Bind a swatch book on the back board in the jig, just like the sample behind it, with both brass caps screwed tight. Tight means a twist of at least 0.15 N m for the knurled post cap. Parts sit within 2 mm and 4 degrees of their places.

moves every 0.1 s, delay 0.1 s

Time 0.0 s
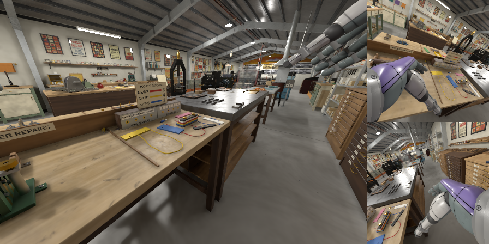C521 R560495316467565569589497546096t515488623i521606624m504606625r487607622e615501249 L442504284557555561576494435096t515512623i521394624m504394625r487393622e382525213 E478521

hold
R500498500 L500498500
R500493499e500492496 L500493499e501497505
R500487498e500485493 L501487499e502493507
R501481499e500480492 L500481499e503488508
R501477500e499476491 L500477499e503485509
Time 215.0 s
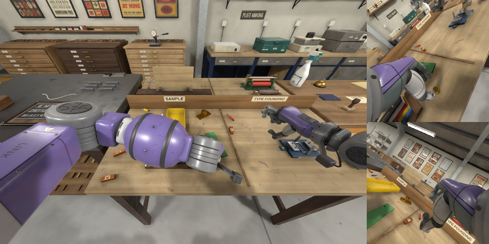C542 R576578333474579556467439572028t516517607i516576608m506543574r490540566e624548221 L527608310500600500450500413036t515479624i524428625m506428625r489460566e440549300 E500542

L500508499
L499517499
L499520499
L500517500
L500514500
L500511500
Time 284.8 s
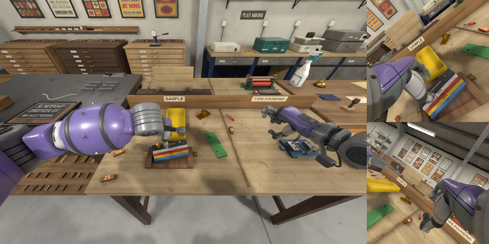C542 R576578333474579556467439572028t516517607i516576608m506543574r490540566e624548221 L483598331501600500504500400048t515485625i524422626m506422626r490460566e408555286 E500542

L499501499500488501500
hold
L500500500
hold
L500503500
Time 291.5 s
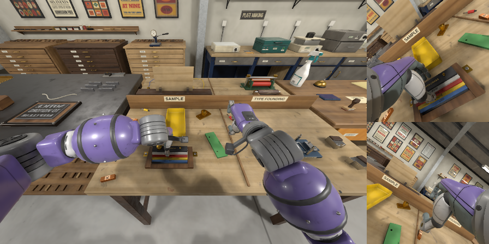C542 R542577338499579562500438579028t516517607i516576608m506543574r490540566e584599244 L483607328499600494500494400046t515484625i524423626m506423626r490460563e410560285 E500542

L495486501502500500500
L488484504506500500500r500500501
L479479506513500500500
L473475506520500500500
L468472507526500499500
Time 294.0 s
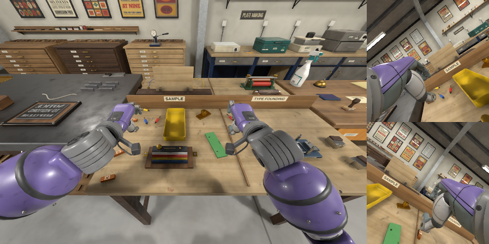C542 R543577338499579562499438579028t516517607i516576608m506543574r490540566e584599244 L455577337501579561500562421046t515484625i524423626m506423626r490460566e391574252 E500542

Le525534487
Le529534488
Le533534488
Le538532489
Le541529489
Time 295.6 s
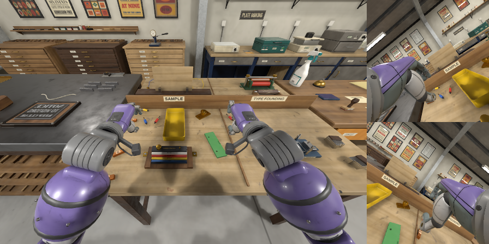C542 R543577338499579562499438579028t516517607i516576608m506543574r490540566e584599244 L455577338501579562500562421046t515484625i524423626m506423626r490460566e427605241 E500542

B500490470
B500487463
B500484456
B500482448
B500480442
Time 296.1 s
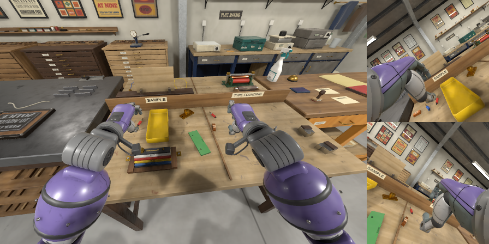C542 R543577338499579562499438579028t516517607i516576608m506543574r490540566e585599244 L455577338501579562500562421046t515484625i524423626m506423626r490460566e427605241 E500542

B500478437
L500500499 B499477432
B499475428
B499474425
B499473422
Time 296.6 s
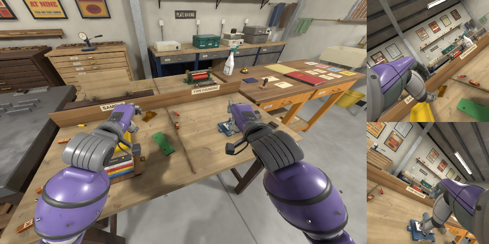C542 R543577338499579562499438579028t516517607i516576608m506543574r490540566e584599243 L455577337501579562500562421046t515484625i524423626m506423626r490460566e427605241 E500542

B499472419
B499472419
B499472420
B499473420
B499473420
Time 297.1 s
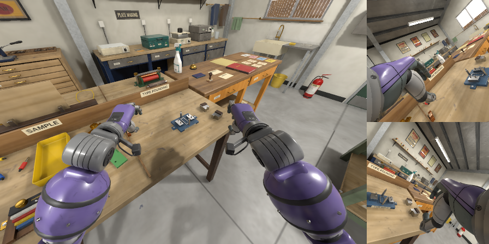C542 R543577338499579562499438579028t516517607i516576608m506543574r490540566e584599243 L455577337500579562500562421046t515484625i524423626m506423626r490460566e426605240 E500542

B499473421
B500474427
B500475430
B499478435
B499479438
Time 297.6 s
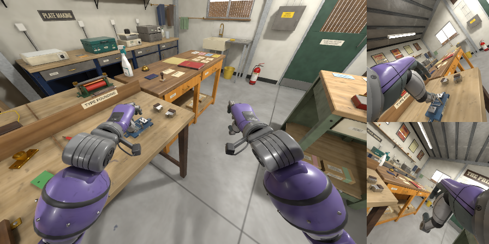C542 R543577338499579562499438579028t516517607i516576608m506543574r490540566e584599243 L455577337500579562500562421046t515484625i524423626m506423626r490460566e426605240 E500542

B500481445
B500483452
B500486459
B500488466
B500491473
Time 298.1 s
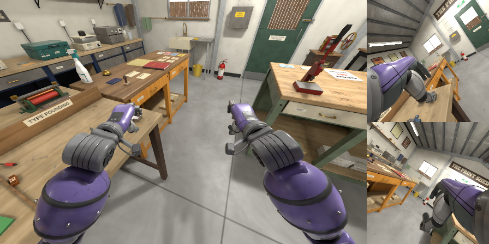C542 R543577338499579562499438579028t516517607i516576608m506543574r490540566e584599243 L455577337500579562500562421046t515484625i524423626m506423626r490460566e426605240 E500542

B500494480
B500496488
B501498496
B504499500
B508499500
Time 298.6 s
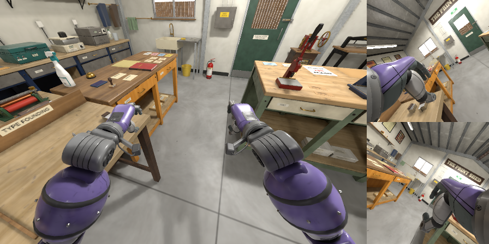C542 R543577338499579562499438579028t516517607i516576608m506543574r490540566e584599244 L455577337500578562500562422046t515484625i524423626m506423626r490460566e426605241 E500542

B513498499
B518496498
B523495498
B528495497
B533494497
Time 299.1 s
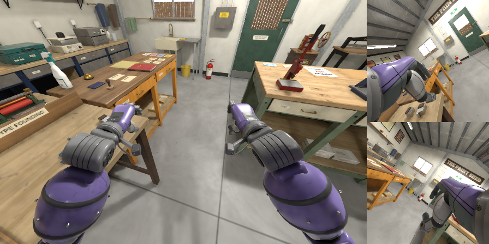C542 R543577338499579562499438579028t516517607i516576608m506543574r490540566e584599244 L455577337501578562500562422046t515484625i524423626m506423626r490460566e426605241 E500542

B537493497
B541492497
B545491496
B549490495
B553490495
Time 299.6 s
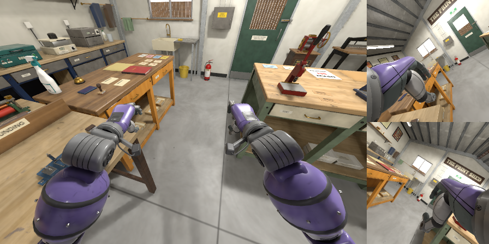C542 R543577338499579562499438579028t516517607i516576608m506543574r490540566e584599244 L455577337501578562500562422046t515484625i524423626m506423626r490460566e426605241 E500542

B556490495
B558489495
B561488495
B564488495
B566487494
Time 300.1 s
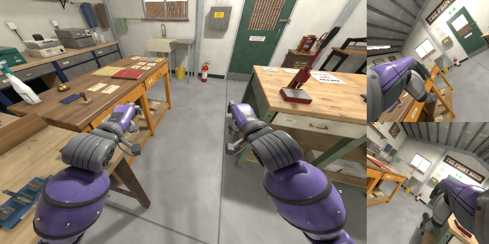C542 R543577338499579562499438579028t516517607i516576608m506543574r490540566e584599244 L455577337501578562500562422046t515484625i524423626m506423626r490460566e427605241 E500542

B568487494
B570486494
B570486494
B570486493
B573486493
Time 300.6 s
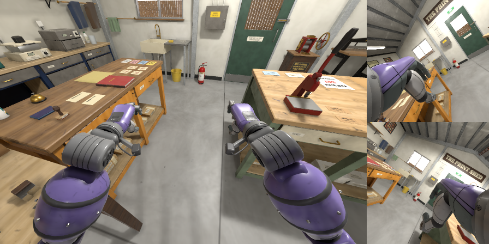C542 R543577338499579562499438579028t516517607i516576608m506543574r490540566e584599243 L455577337501579562500562421046t515484625i524423626m506423626r490460566e426605240 E500542

B572486494
B572486494
B571486494
B570487494
B568487494
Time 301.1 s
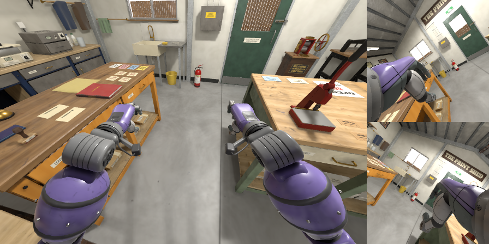C542 R543577338499579562499438579028t516517607i516576608m506543574r490540566e584599244 L455577337501579562500562421046t515484625i524423626m506423626r490460566e426605241 E500542

B566487494
B565488494
B562488494
B560488495
B556489495
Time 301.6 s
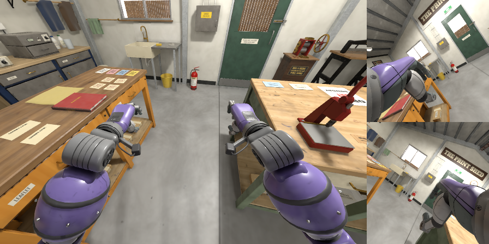C542 R543577338499579562499438579028t516517607i516576608m506543574r490540566e584599243 L455577337501579562500562421046t515484625i524423626m506423626r490460566e426605240 E500542

B553490495
B551490496
B548491496
B543492496
B538493497
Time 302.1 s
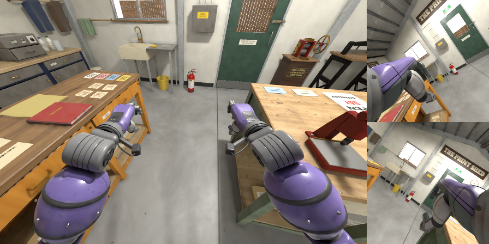C542 R543577338499579562499438579028t516517607i516576608m506543574r490540566e584599243 L455577337501579562500562421046t515484625i524423626m506423626r490460566e426605240 E500542

B534494497
B529494497
B525495498
B520496498
B516497499
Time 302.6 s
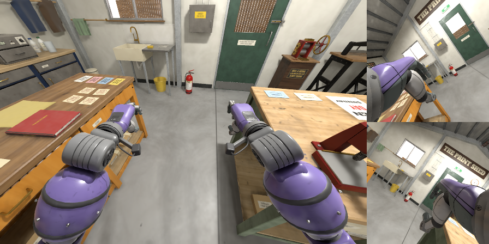C542 R543577338499579562499438579028t516517607i516576608m506543574r490540566e584599243 L455577337501579562500562421046t515484625i524423626m506423626r490460566e426605240 E500542

B510498499
B505499499
B502500500
B504500500
B508500500
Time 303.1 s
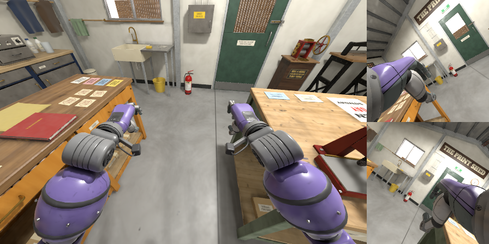C542 R543577338499579562499438579028t516517607i516576608m506543574r490540566e584599244 L455577337501579562500562421046t515484625i524423626m506423626r490460566e426605241 E500542

B513500500
B517499500
B521499499
B526499499
B530499500
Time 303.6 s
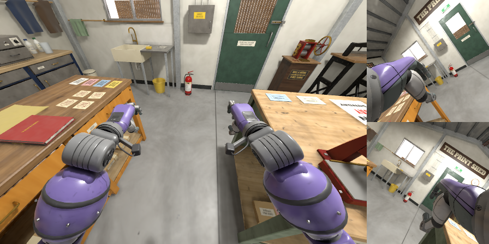C542 R543577338499579562499438579028t516517607i516576608m506543574r490540566e584599244 L455577337501578562500562422046t515484625i524423626m506423626r490460566e426605241 E500542

B533499500
B536499499
B540499499
B544499499
B548499499
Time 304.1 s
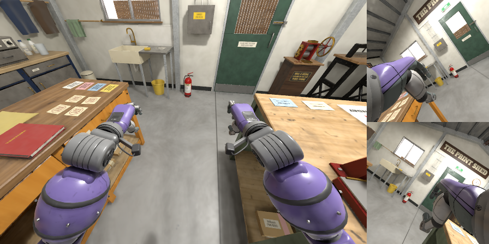C542 R543577338499579562499438579028t516517607i516576608m506543574r490540566e584599244 L455577337501578562500562422046t515484625i524423626m506423626r490460566e426605241 E500542

B551498499
B554498499
B557498499
B560499499
B561499499
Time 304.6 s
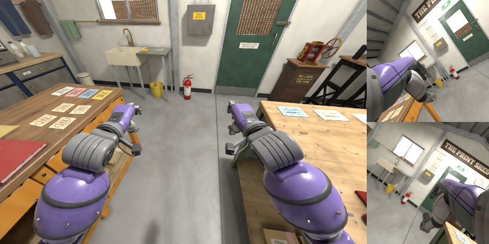C542 R543577338499579562499438579028t516517607i516576608m506543574r490540566e584599244 L455577337501578562500562422046t515484625i524423626m506423626r490460566e426605241 E500542

B563498499
B567498499
B567498499
B569498498
B571497498
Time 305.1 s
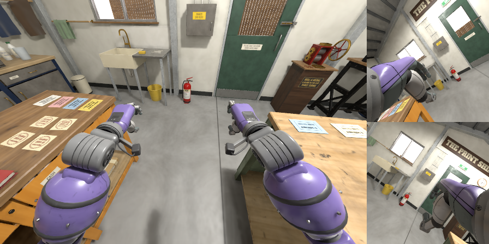C542 R543577338499579562499438579028t516517607i516576608m506543574r490540566e584599243 L455577337501579562500562421046t515484625i524423626m506423626r490460566e426605240 E500542

B571497499
B573498499
B575498499
L499501502 B573498498
B573498498
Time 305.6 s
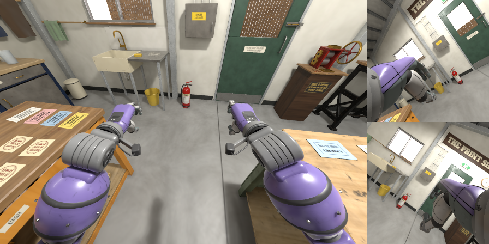C542 R543577338499579562499438579028t516517607i516576608m506543574r490540566e584599243 L455577337501579562500562421046t515484625i524423626m506423626r490460566e426605240 E500542

B574498499
B575498499
B573498499
B572497498
B571497498
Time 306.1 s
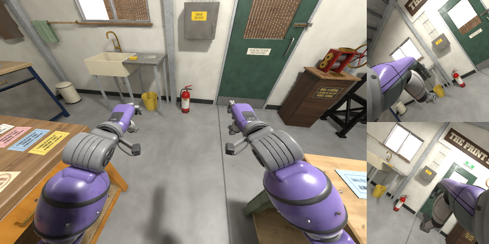C542 R543577338499579562499438579028t516517607i516576608m506543574r490540566e584599243 L455577337501579562500562421046t515484625i524423626m506423626r490460566e426605240 E500542

B571498499
B569498499
B566498499
B566498499
B564498499
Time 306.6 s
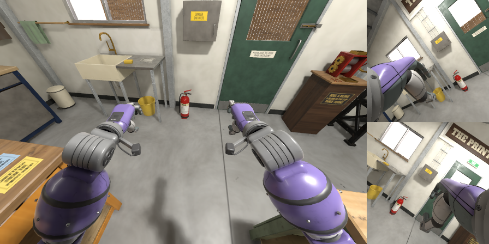C542 R543577338499579562499438579028t516517607i516576608m506543574r490540566e584599243 L455577337501579562500562421046t515484625i524423626m506423626r490460566e427605240 E500542

B561498498
B558499499
B554499499
B552498499
B550498499
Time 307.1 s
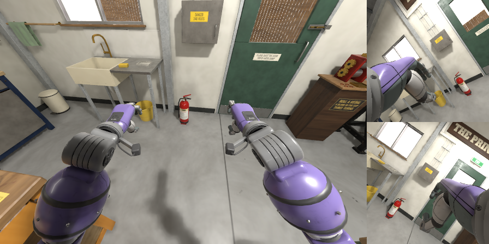C542 R543577338499579562499438579028t516517607i516576608m506543574r490540566e584599244 L455577337501579562500562421046t515484625i524423626m506423626r490460566e426605241 E500542

B546499499
B542499499
B539499499
B535499500
B531499500
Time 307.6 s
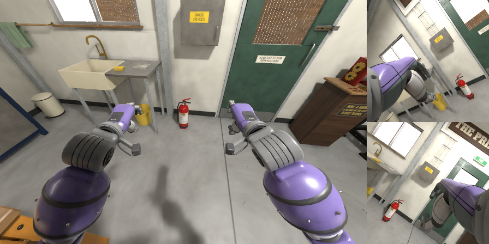C542 R543577338499579562499438579028t516517607i516576608m506543574r490540566e584599244 L455577337501579562500562421046t515484625i524423626m506423626r490460566e427605241 E500542

B527499499
B523499499
B519499500
B515500500
B511500500
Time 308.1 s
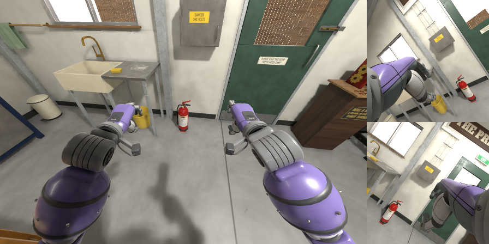C542 R543577338499579562499438579028t516517607i516576608m506543574r490540566e584599243 L455577337501579562500562421046t515484625i524423626m506423626r490460566e426605240 E500542

B506500500
hold
B503500502
B507500505
B511501508
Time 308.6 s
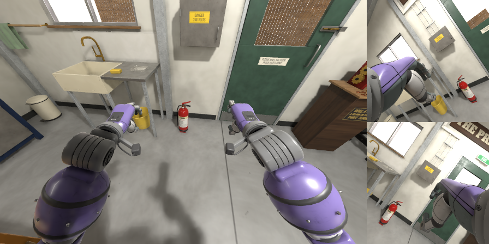C542 R543577338499579562499438579028t516517607i516576608m506543574r490540566e584599244 L455577338501578562500562422046t515484625i524423626m506423626r490460566e426605241 E500542

B516502511
B521502515
B524503518
B528503521
B532504524
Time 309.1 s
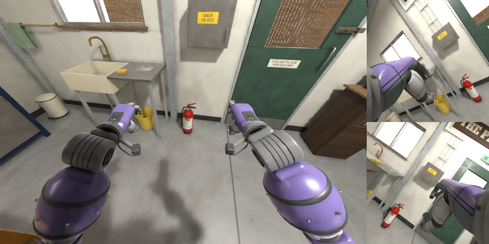C542 R543577338499579562499438579028t516517607i516576608m506543574r490540566e584599244 L455577337501578562500562422046t515484625i524423626m506423626r490460566e426605241 E500542

B537504527
B540505529
B544505532
B547506535
B551507538
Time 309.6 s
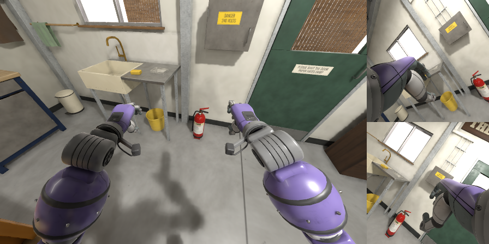C542 R543577338499579562499438579028t516517607i516576608m506543574r490540566e584599244 L455577337501578562500562422046t515484625i524423626m506423626r490460566e426605241 E500542

B553507539
B557507542
B560508545
B562509547
B563509547
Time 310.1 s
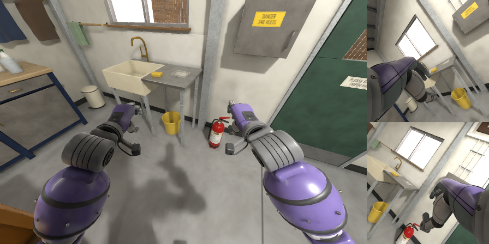C542 R543577338499579562499438579028t516517607i516576608m506543574r490540566e584599244 L455577337501578562500562422046t515484625i524423626m506423626r490460566e426605241 E500542

B566509549
B569510551
B570510552
B570510552
B571510553
